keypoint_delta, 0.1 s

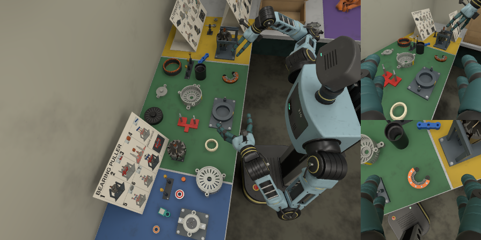R 222 934 939, -40 90 18, 57 9 81, 112, tips 19 -66 131, 19 66 131, -19 66 131, -19 -66 131. L 121 867 429, -24 24 94, 97 -5 26, 112, tips 19 66 131, 19 -66 131, -19 -66 131, -19 66 131. Base. Camera 1198, -11 88 47, 99 12 0

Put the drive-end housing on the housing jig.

R500500499500500501500499501 L500500499500500501500500501 B493464522
